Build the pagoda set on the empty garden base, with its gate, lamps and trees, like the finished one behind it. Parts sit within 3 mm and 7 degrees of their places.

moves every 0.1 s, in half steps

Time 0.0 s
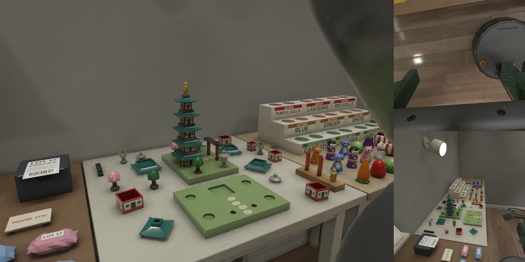C516 R416508272500600500592500539110e500416254

R502498501
B502497500
B506490501
B511481503
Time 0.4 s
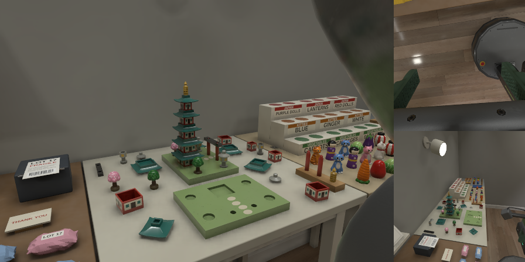C516 R417508274500600500592500540110e501416255

B517471504
R505500504 B522462505
B527454506
B530449506
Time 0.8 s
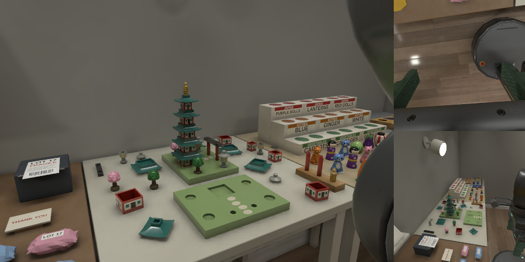C516 R429508288500600500591500541110e512416269

B533445507
B534443507
B534443508
B533444507
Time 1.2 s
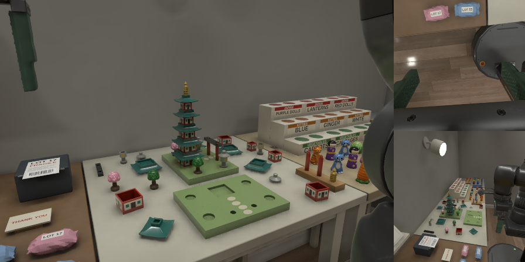C516 R442508307500600500590500543110e527416291

B532446507
B530450506
B526457506
B521464505
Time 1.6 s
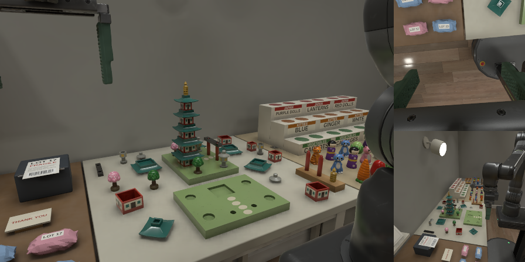C516 R456508326500600500590500544110e541416312

B516473504
B511482502
B505492501
hold
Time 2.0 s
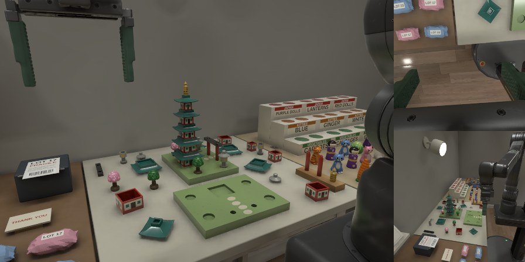C516 R461508333500600500589500545110e546416320

hold
R503510512500500500460 B500500500
R507522533500502500460
R508540557500504500460
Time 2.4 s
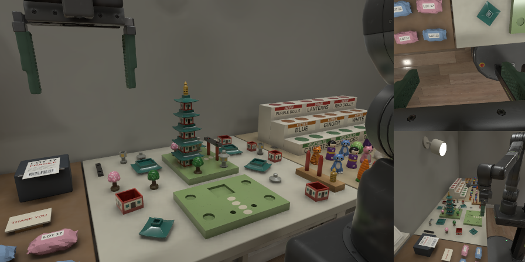C516 R461511337500600500590500544109e545416320

R509552573500506500500
R510562584500508500460
R512564588502510501468
R512564588502510501500
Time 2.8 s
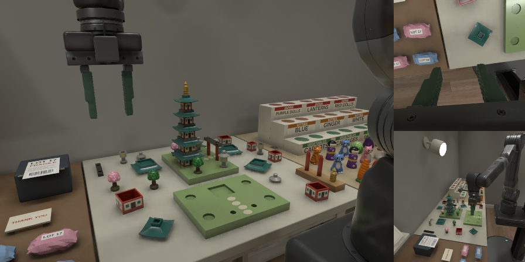C516 R463525355500600500592500539046e538418325

R513566590500510500500
R512566591500512500500
R512566588502512501500
R510566587502510501500
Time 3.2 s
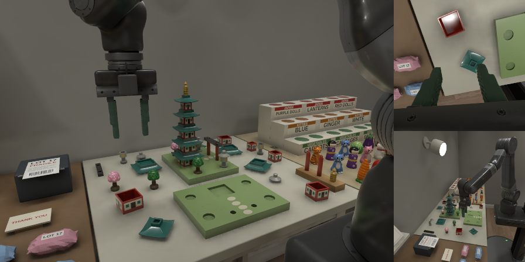C516 R465539374500600500595500531046e529423335

R512566588502510501500
R512568588502510501500
R512568585503510500500
R512566581501510498500
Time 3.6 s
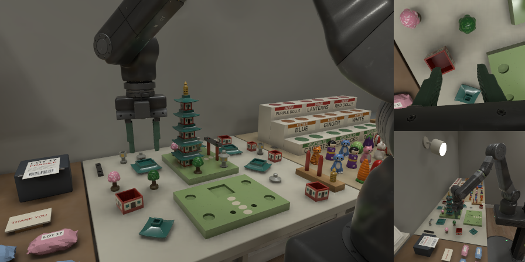C516 R467553391500600500597500525046e519431347

R510560574500508500500
R508548555
R505534532502502501500
R504516514
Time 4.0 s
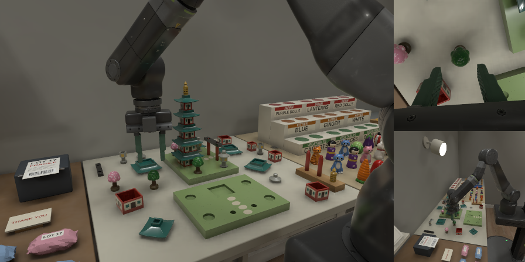C516 R468564403500600500598500521046e513438357

R502504504
hold
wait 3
R506496499
hold
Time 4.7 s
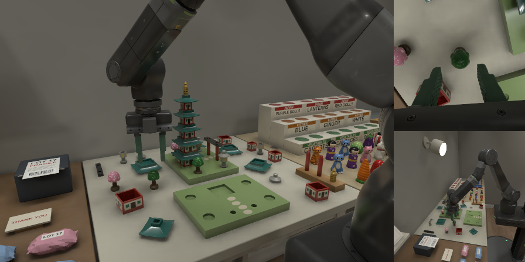C516 R468564404500600500598500521046e513438357

hold
hold
R501510498
R501526498
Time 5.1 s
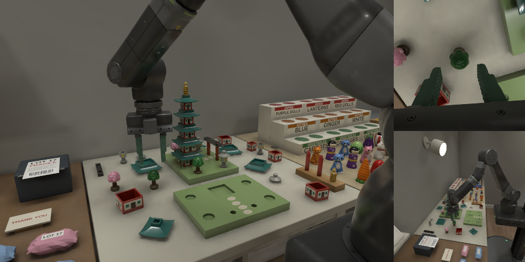C516 R469565404500600500598500521046e512439358

R501544498
R503554500
R503548500
R503534500
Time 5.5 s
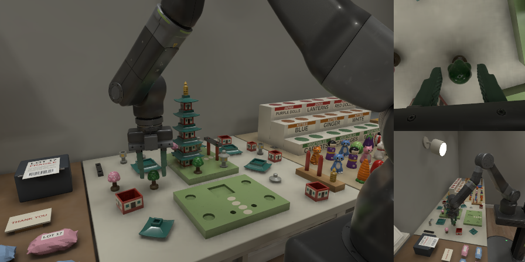C516 R469576404500600500598500521046e507444361

R504516498
R504504498
hold
R501498498500500500493
hold
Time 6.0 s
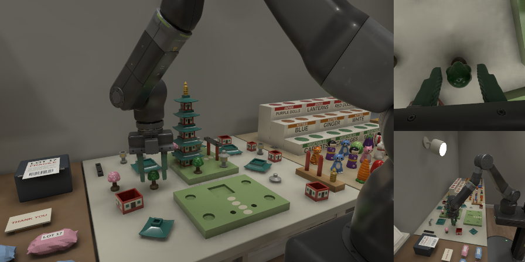C516 R469578404500600500598500521046e506446361

hold
R503498500500500500493
hold
R503498500502500501493
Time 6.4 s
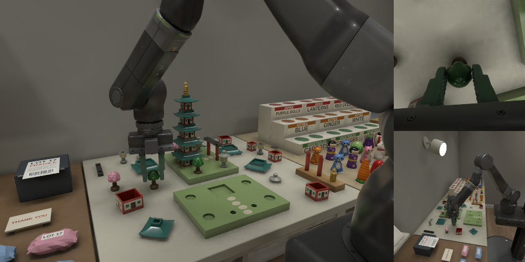C516 R469578404500600500598500521033e506446361

hold
R501498498500500500493
R500498500500500500504
hold
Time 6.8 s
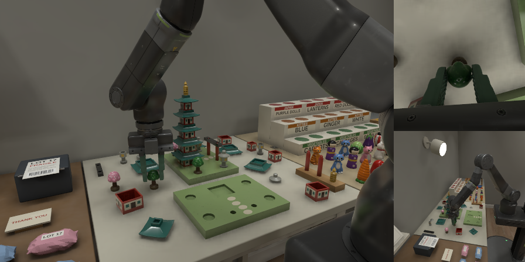C516 R469578404500600500598500521032e506446361

hold
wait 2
R504482498
R508464493500504500500
R527450478500510500500
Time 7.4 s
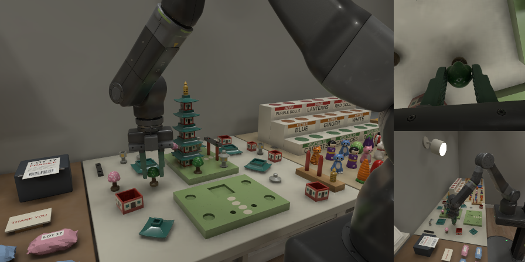C516 R469574403500600501598500519033e508443360

R547450463500514500500
R568464446500520500500
R579482435500522500500
R580498433500522500500
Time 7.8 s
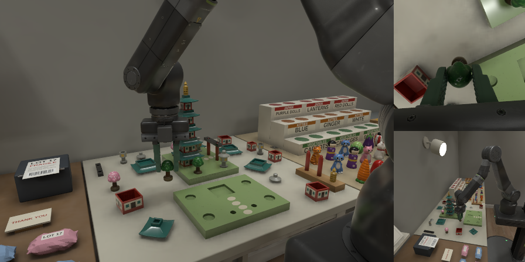C516 R482567393500600501600500506033e518433352

R574508441498520499500
R556514458498514499500
R534516473500508500500
R517510485
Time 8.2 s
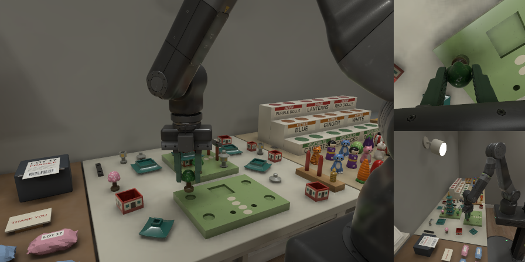C516 R494570383500600501600500495033e522430349

hold
hold
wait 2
R502500501
hold
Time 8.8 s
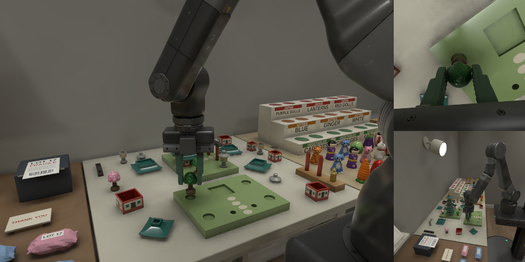C516 R494570383500600501600500495033e521430349

hold
hold
R501508498
R501516498
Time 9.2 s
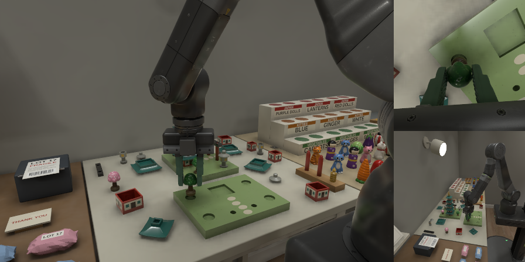C516 R494572383500600501600500495033e521430349

R501518498
R501514498502500501513
R501508498
hold
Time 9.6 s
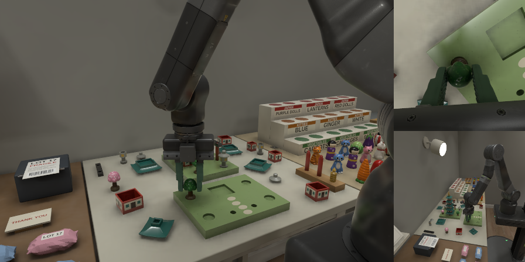C516 R494574383500600501600500495033e518432350

hold
hold
hold
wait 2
R503484500
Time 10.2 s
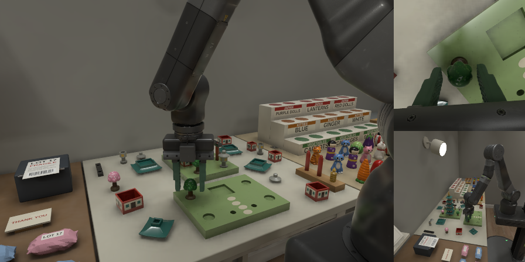C516 R494574383500600501600500495046e518432350

R503466500
R500456500
R493454502500498500500
R470462512500492500500
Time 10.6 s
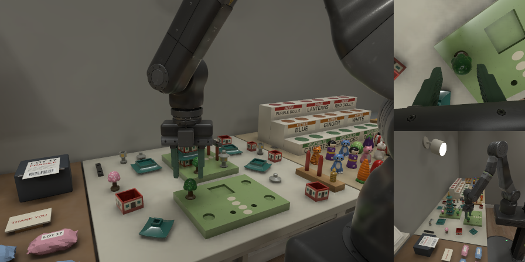C516 R493565383500600501600500496046e524428347

R445474521498488499500
R424486529498482499500
R410492533500478500500
R403494536500474500500
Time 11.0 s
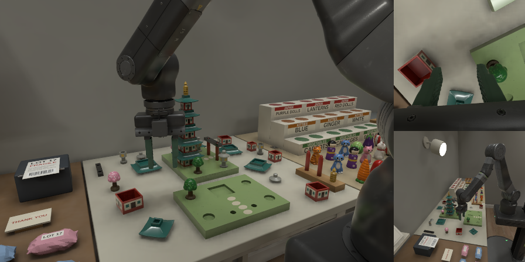C516 R475562390500600501599499510046e519431348

R403496536499472502500
R405498537499472502500
R406500535499474502500
R410502533500478500500
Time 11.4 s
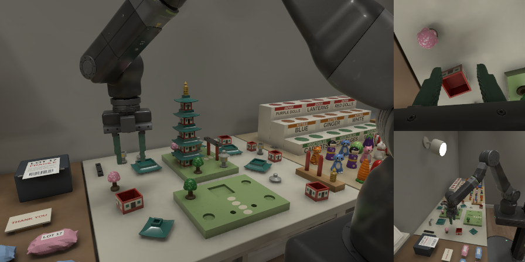C516 R454562398500600500595500530046e508440353

R420504531502482501500
R441508523500486503500
R463510514499492502500
R485508506
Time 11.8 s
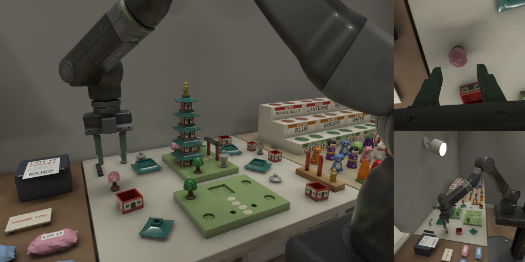C516 R443564402500600499592500538046e500449356

hold
R503498500502500501500
hold
R503500500
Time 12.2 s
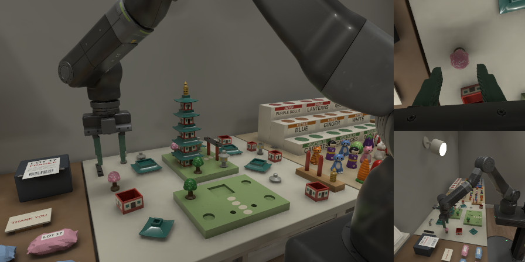C516 R442564402500600500592500538046e500449356

R503512500
R503526500
R503542500
R503550500502500501500
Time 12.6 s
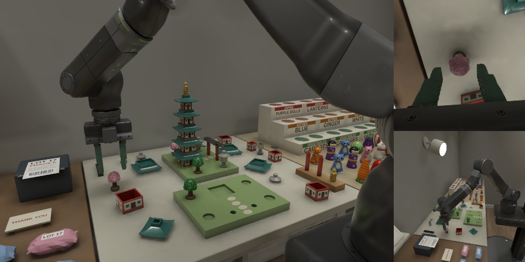C516 R442571402500600500592500538046e498452357

R504546498
R501532498
R503516500
R503504500
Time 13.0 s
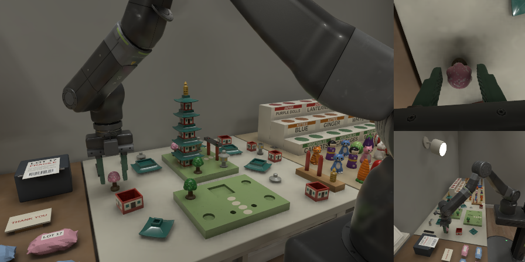C516 R443578402500600500592500538046e495456358

hold
R501498498500500500493
hold
hold
hold
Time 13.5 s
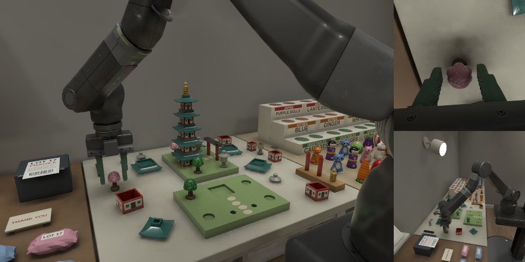C516 R442578402500600500592500538040e495456358

R503498500500500500493
hold
R503498500500500500493
hold
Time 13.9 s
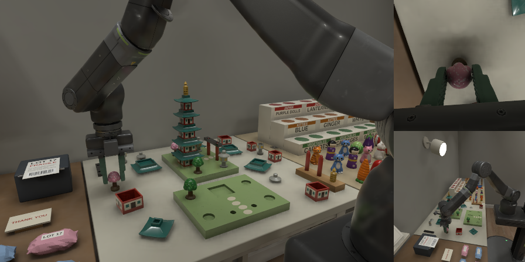C516 R443578402500600500592500538033e495456358

R503498500500500500493
R503498500500500500504
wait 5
R511484499
R524470499500504500500
R554460499500508500500
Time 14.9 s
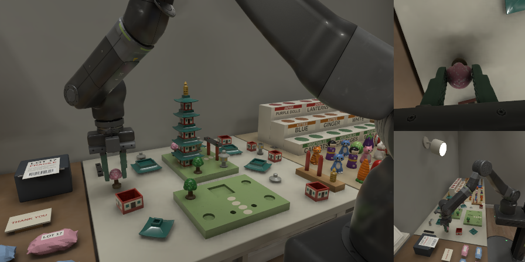C516 R445575402500600500593500537033e497453358

R582460499500510500500
R602462499500512500500
R611470498500516500500
R614476498500518500500
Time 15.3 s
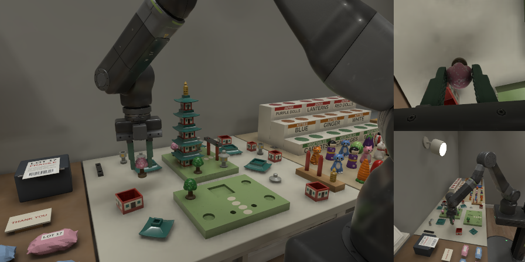C516 R462568402500600500595500530033e509441357

R614480498500518500500
R616486498500518500500
R616490498498520499500
R616494498500520497500
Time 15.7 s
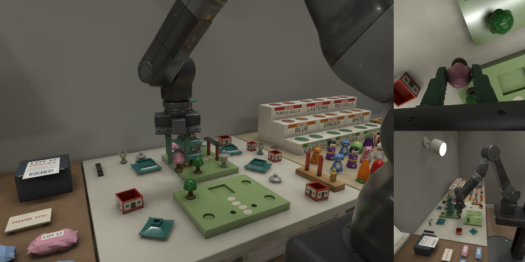C516 R489565402499600500599501515033e523432357

R615498499501518498500
R615504499500516500500
R614508498500516500500
R609514497501516498500
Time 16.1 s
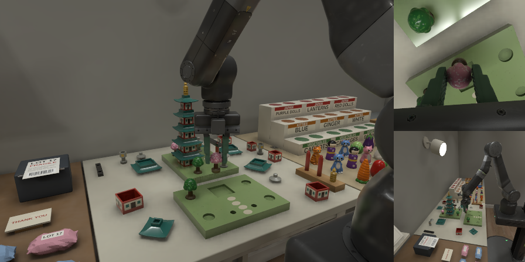C516 R514565402499600500600501502033e534427359

R601518498501514498500
R575520498
R548520497500504500500
R522512497
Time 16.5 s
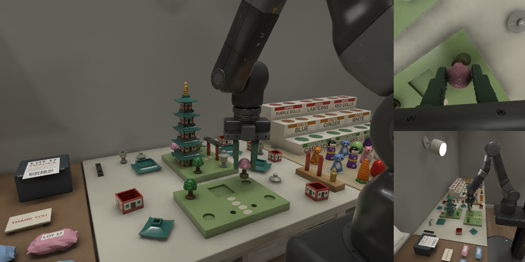C516 R530570401499600500600501495033e539427363

hold
hold
R500500500
hold
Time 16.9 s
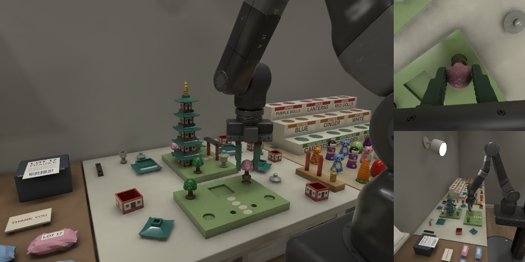C516 R531570401500600500600500495033e539427364

R500508500501502498500
R498516499
R498518499503500500500
R501516498503498500513
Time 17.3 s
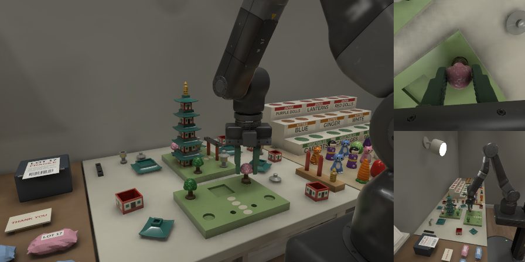C516 R531573402501600501600500494033e537429366

hold
R503504500
hold
hold
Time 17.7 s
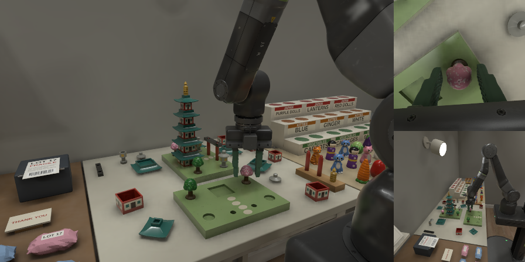C516 R531575402501600502600499495046e536430367

hold
R501482498
R501466498
R497456498
R490456497500500500493
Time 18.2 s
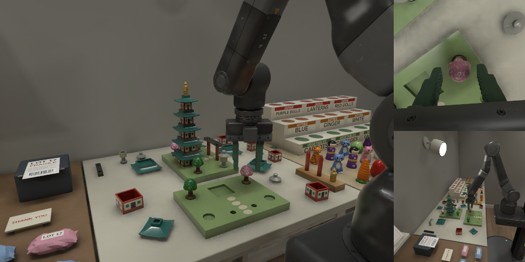C516 R531569402501600502600499495046e540427362

R467462494
R441470491
R415476494
R402478499499500502500
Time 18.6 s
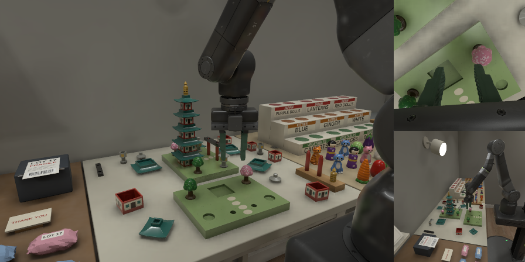C516 R519562401501600502600499495039e538424355

R394482505
R395486511
R396490520
R396492525499500502500
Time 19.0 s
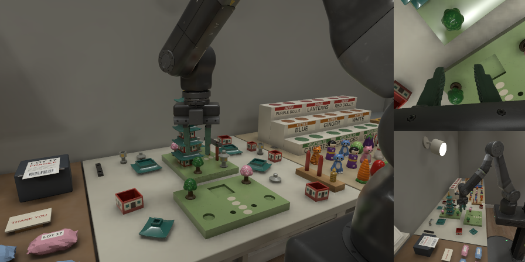C516 R496559403501600502600499495039e529428355

R398494532
R402496537
R405500543
R408502549
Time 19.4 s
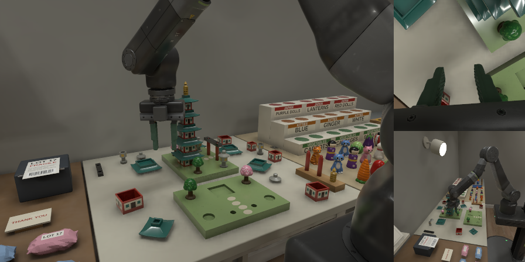C516 R474558411501600501600500494039e518436359

R410504556499500502500
R415506560
R420510567
R424512570
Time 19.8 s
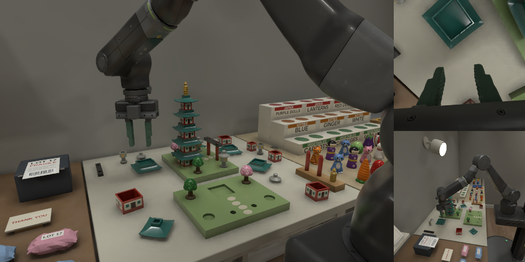C516 R455560424500600500600500494039e506449367

R428514576
R433516579
R441520578
R450520573
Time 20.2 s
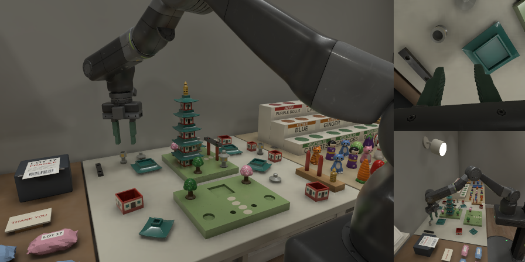C516 R440564441501600500600499494039e497468377

R467518558
R482516539
R494508518
hold
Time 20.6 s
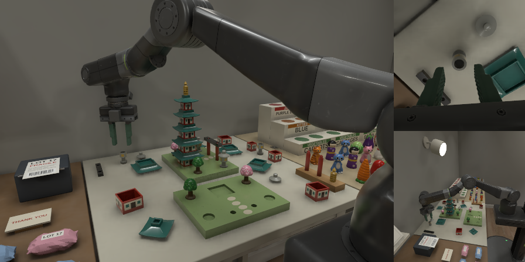C516 R435568450500600500600500494039e493482383

hold
hold
R501498498
R501504498
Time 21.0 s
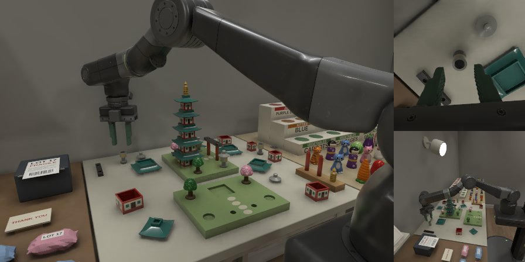C516 R435568450500600500600500494039e493481383

R501512498
R503524500
R503536500
R502540497
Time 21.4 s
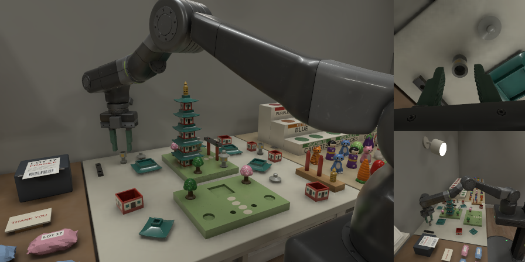C516 R435574450500600500600500494039e493484384

R502532497
R501516498499500502500
R503506500
hold
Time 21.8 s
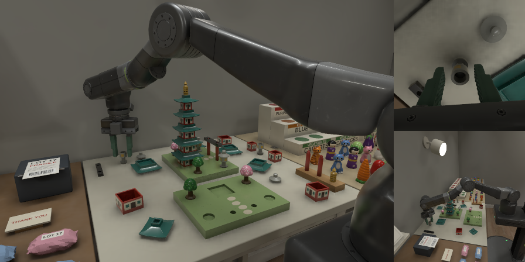C516 R435578450500600500600500494039e492486384

hold
R503496500500500500493
hold
hold
R503498500500500500493
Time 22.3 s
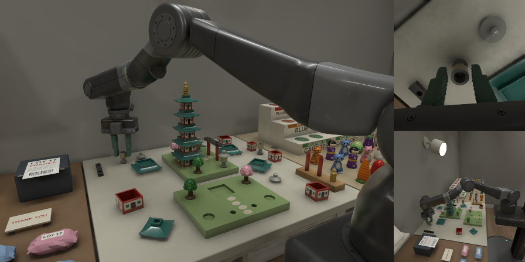C516 R435578450500600499600500494032e492486384

hold
R502498497500500500493
hold
hold
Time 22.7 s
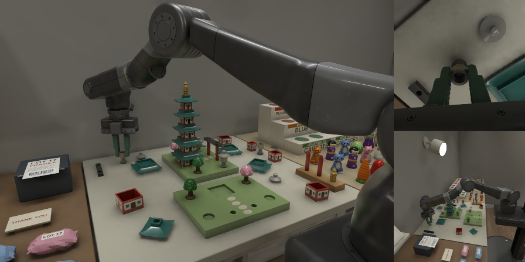C516 R435578450500600499600500494022e492486384

R503498500
R503498500500500500493
R503498500500500500504
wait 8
R503486490
R505474478500498500500
R507466452500496500500
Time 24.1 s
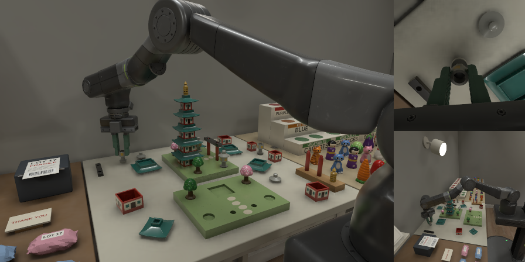C516 R435576448500600499600500495022e492483383

R511468427500494500500
R519468408500494500500
R528472400500494500500
R535476398500492500500
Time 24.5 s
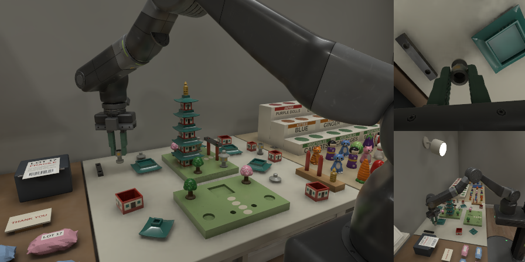C516 R438570430500600500600500499022e495465372

R539478398500490500500
R547480402498490499500
R551484406498490499500
R557488408500490500500
